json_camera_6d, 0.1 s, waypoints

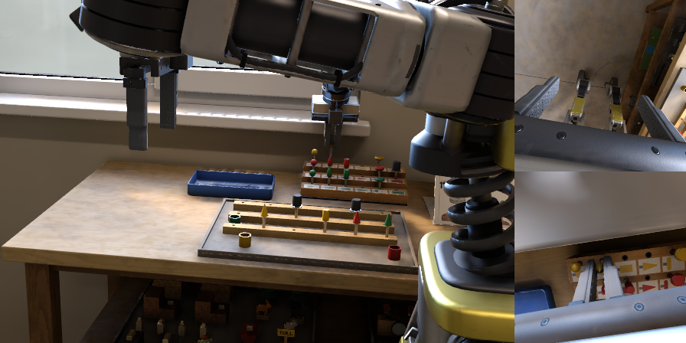R 185 -71 1667, -2 83 55, 100 4 -3, 11. L -128 -53 831, -4 96 28, 16 -27 95, 110. Base. Camera 502, 4 -96 -28
{"right": {"position": [0.185, -0.071, 1.667], "rotation": [0.044, -0.550, 0.834, 0.999, 0.041, -0.025], "gripper": 0.011}, "left": {"position": [-0.128, -0.053, 0.831], "rotation": [-0.986, -0.081, 0.144, 0.161, -0.272, 0.949], "gripper": 0.110}, "base": [0.000, 0.000, 0.000]}

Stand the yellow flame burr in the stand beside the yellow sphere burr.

{"right": {"position": [0.185, -0.064, 1.670], "rotation": [0.044, -0.550, 0.834, 0.999, 0.041, -0.025], "gripper": 0.006}, "left": {"position": [-0.129, -0.052, 0.832], "rotation": [-0.986, -0.082, 0.144, 0.161, -0.272, 0.949], "gripper": 0.110}, "base": [-0.001, 0.000, -0.001]}
